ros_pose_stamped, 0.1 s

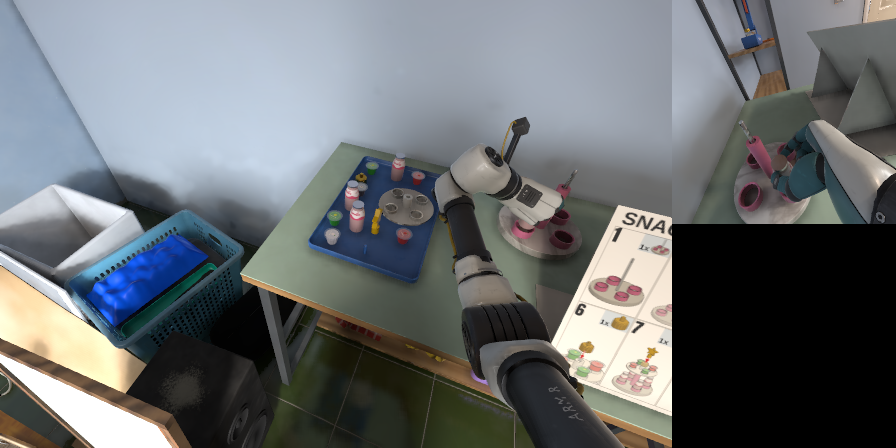R 554 -608 120, 40 -66 -64, -85 -52 1, 13, tips 15 28 124, 15 67 125, 7 45 63, -10 42 56, -22 42 51. Base. Head -14 37. Camera 147 -34 575, 68 -19 -71, -24 -97 2
pose: {position: {x: 0.5537, y: -0.6079, z: 0.1196}, orientation: {x: 0.790, y: -0.443, z: 0.368, w: 0.210}}
gripper: {position: 0.0131}
thumb: {thumb_x: 0.0152, thumb_y: 0.0280, thumb_z: 0.1240}
index: {index_x: 0.0148, index_y: 0.0669, index_z: 0.1248}
middle: {middle_x: 0.0066, middle_y: 0.0453, middle_z: 0.0629}
ring: {ring_x: -0.0104, ring_y: 0.0423, ring_z: 0.0561}
little: {little_x: -0.0218, little_y: 0.0416, little_z: 0.0513}
base: {forward: 0.0000, left: 0.0000, turn_left: 0.000}
head: {pan: -0.246, tilt: 0.649}

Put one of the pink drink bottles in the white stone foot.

pose: {position: {x: 0.5542, y: -0.6081, z: 0.1094}, orientation: {x: 0.789, y: -0.441, z: 0.369, w: 0.214}}
gripper: {position: 0.0000}
thumb: {thumb_x: 0.0160, thumb_y: 0.0395, thumb_z: 0.1205}
index: {index_x: 0.0169, index_y: 0.0564, index_z: 0.1224}
middle: {middle_x: 0.0066, middle_y: 0.0446, middle_z: 0.0625}
ring: {ring_x: -0.0106, ring_y: 0.0425, ring_z: 0.0557}
little: {little_x: -0.0211, little_y: 0.0408, little_z: 0.0521}
head: {pan: -0.244, tilt: 0.649}
